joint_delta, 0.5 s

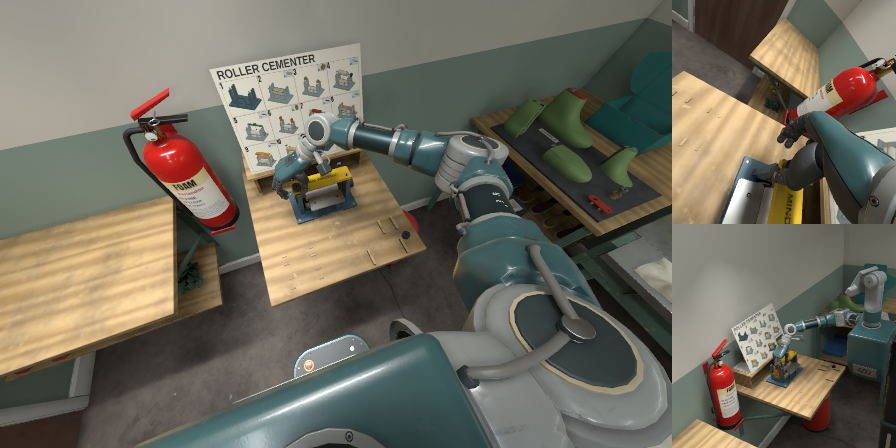R joints 69 37 -80 83 100 -57 -48, 566 -43 152, 1 0 -100, 12 99 0, 36, tips 14 21 124, 24 72 125, 6 72 125, -10 40 66, -21 39 60. Torso joints 804. Base. Head -19 59. Camera 118 -27 689, 48 -16 -86, -32 -95 0

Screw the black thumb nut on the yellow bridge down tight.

R498479519425524472441498t501501500i500499499m500500500r500500500l500500500 B500500500
